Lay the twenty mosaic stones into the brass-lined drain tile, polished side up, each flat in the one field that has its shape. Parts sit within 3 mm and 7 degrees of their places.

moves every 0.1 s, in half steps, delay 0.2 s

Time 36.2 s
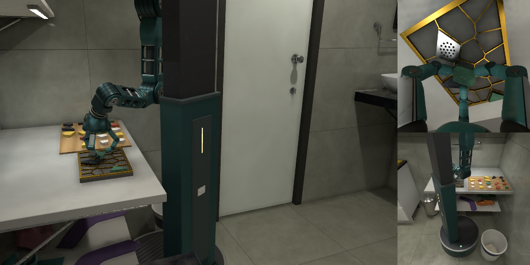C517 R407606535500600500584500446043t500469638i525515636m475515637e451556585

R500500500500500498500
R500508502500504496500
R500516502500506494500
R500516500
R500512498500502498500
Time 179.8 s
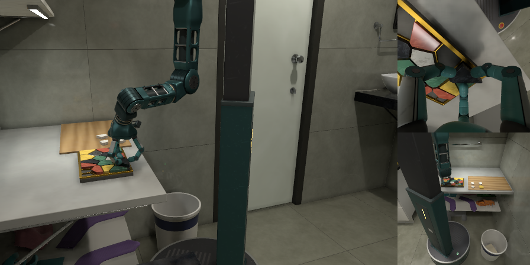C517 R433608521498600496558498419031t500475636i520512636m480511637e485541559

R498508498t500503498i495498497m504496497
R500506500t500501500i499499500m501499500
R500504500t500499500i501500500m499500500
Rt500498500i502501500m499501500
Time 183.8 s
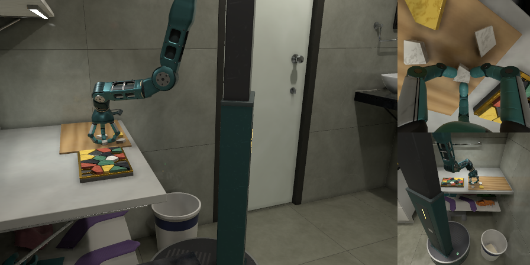C517 R397612587499600500534500406028t500477636i519511637m481511637e467539563

R500498500t500504499i495497498m504498498
R500488500
R500476496t500504498i495497497m505497497
R501462476500504500500
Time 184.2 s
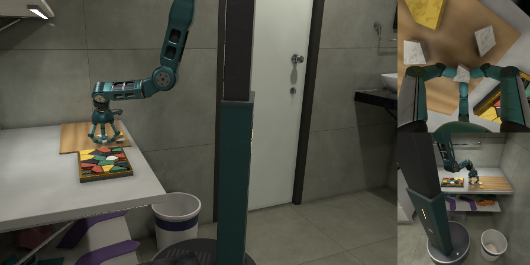C517 R397612587500600500534500406028t500476637i518511636m482511636e467539563

R505454448500506500500
R509464414500508500500
R510480390500512498500t500505497i493496496m506497497
R511492378498512498500t500506497
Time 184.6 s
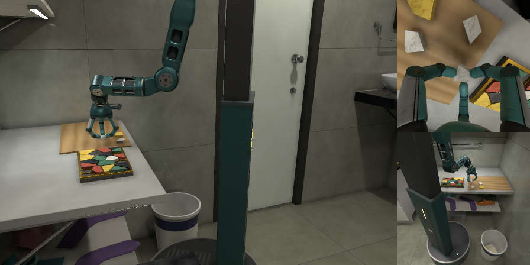C517 R397604580499600500531501405028t500476637i518511636m482510636e469539562

R509498374498512500500
R509500372498514500500
R511500374498514498500t500506496m506496496
R511500374498514498500
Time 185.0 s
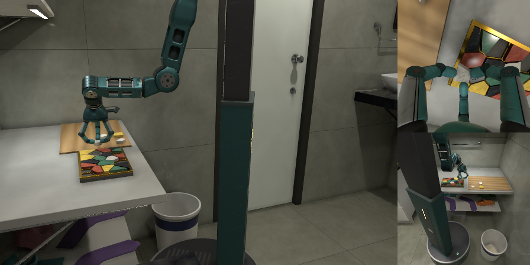C517 R400602553499600501522501402027t500476637i518511636m482510636e468539556

R511500376498512498500
R508502386498512498500
R507504400498510500500
R506508418498508500500
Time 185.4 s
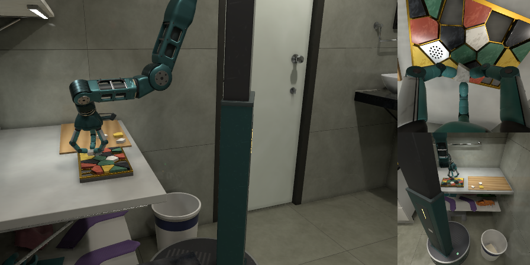C517 R402602524500600500511500401027t500476637i518511636m482510636e459534542

R505512438498506498500
R504516464498504498500
R501516482500502500500
R500510494
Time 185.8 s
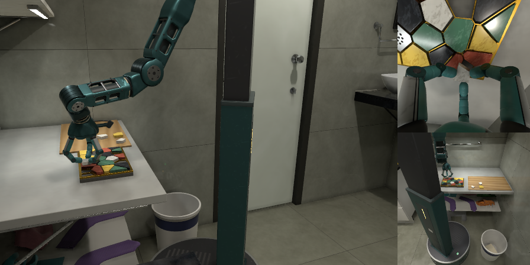C517 R403604511500600500507500400027t500476637i518511636m482510636e454530535

hold
R500500502498500500500
hold
hold
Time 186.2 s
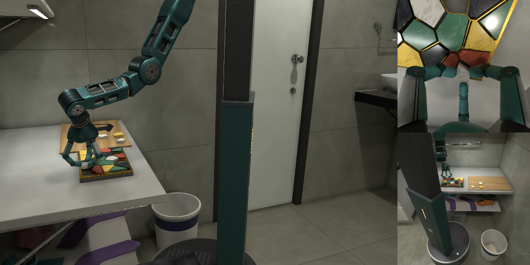C517 R403606510500600500506500400027t500476637i518511636m482510636e453529532

R502506500504506498500
R502512500506512498500
R500514498
R498514500502502500500
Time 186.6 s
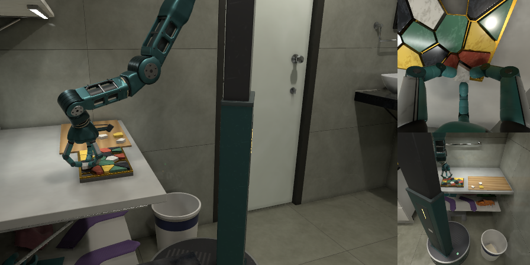C517 R404607510501600502503502400027t500476637i518511636m482510636e452528532

R498510500
R500508500t500505497i495497497m504497498
R502506500t500502499i498499499m502499499
R500504500t500499500i501500500m499500500
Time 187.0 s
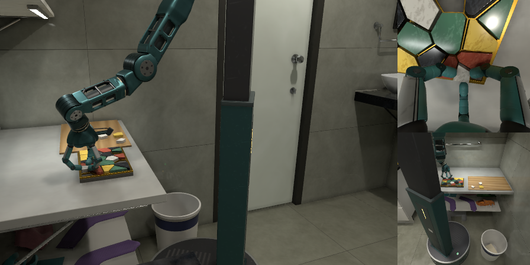C517 R403610510501600503501503400027t500477636i519511637m482510636e449526529

R500502500t500498500i501501500m499501500
R500498500t500497500i502501500m498501500
Rt500496500i503502500m497502500
Rt500498500i503502500m497502500
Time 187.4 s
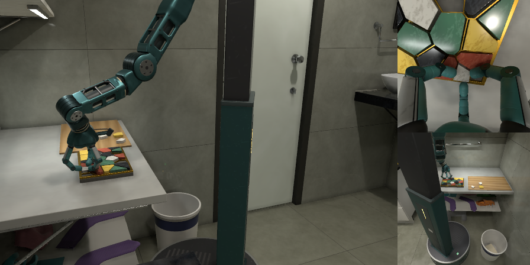C517 R403610510501600503501503400029t500476636i519511636m481511636e449525529

Rt500501500
Rt500501500
R500498500t500501500
R500490500
R496480504500504500500t500498500i502501500m497501500
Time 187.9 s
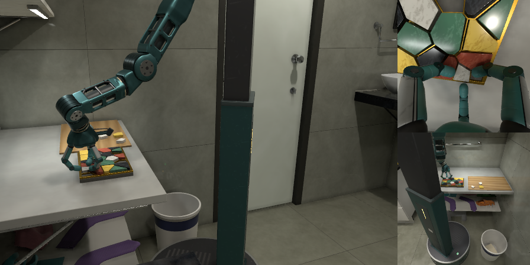C517 R403610510501600503501503400035t500474636i522513636m478513636e449526529

R475472517498524504500t500495500i504503500m495503500
R450470531496546508500
R429478550491566512500
R422486572491580514500
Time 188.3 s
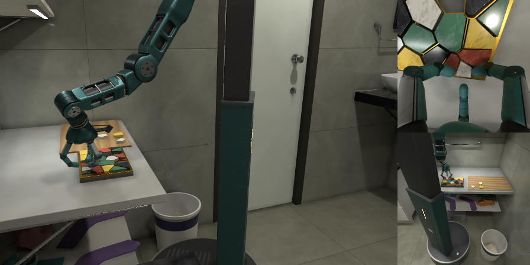C517 R401606511500600502494502400039t500472636i524514636m476514637e449526531

R425492590491584514500
R433494598491584512500
R446496607489582509500
R458496614490580507500
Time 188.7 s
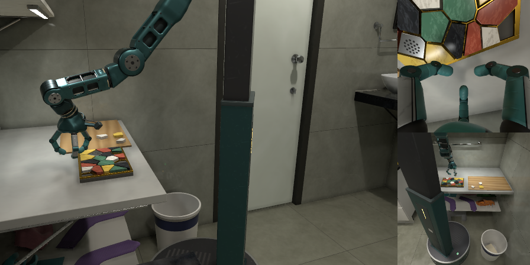C517 R385603525490600499442493419045t500469636i526515636m473516637e437522538

R470498617492578506500
R479498619492578504500
R491500620492576502500
R501500620492576502500
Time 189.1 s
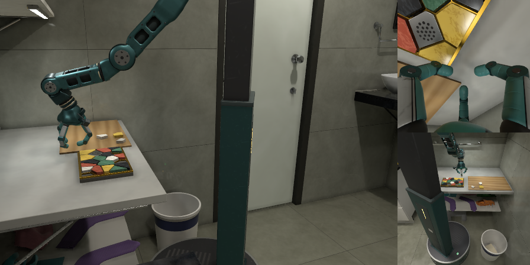C517 R376602550484599500407485467045t500469636i526515636m473516637e430519553

R513500621492578502500
R526500618492578500500
R538502614492578496500
R550504611490580493500
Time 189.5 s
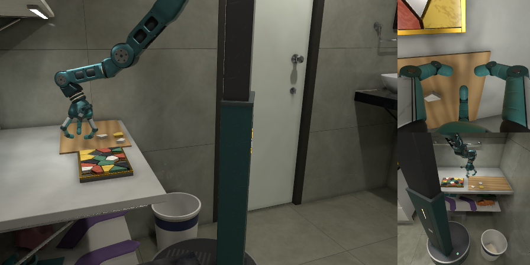C517 R376602576484599503405483525045t500469636i526515636m473516637e430519569

R561504601490580493500
R567504594490580491500
R570508576491576489500
R569510560493568490500
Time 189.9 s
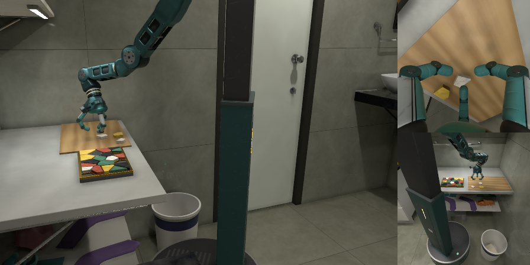C517 R386602600490599504435490576045t500469636i526515636m473516637e437521584

R560516541494556492500
R547520529496544494500
R529520516498526496500
R514518507500512498500
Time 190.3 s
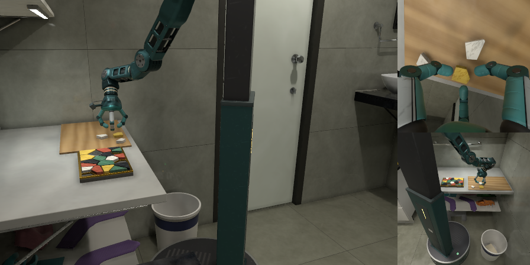C517 R401605613498600501481499598045t500469636i526515636m473516637e448525591

R504510502
hold
hold
R498510500500500502500
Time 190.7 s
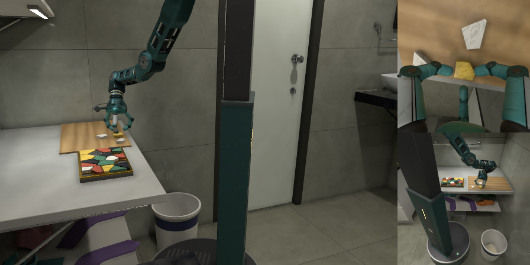C517 R405608615500600500494500600045t500469636i526515636m473516637e450526593

R498520498
R500520500500502500500
R500514500t500501500i498499500m503499500
Rt500503500i496498500m504497500
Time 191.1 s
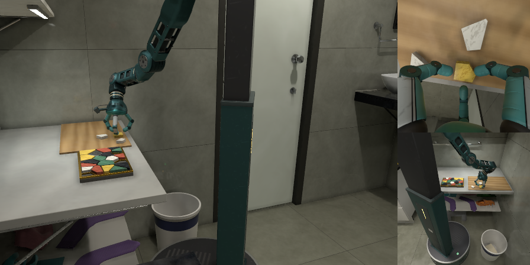C517 R405610615500600500494500600045t500469636i526515636m473516637e450526593

hold
Rt500505500i496498500m504497500
Rt500505500i496498500m504497500
Ri496498500m501500500
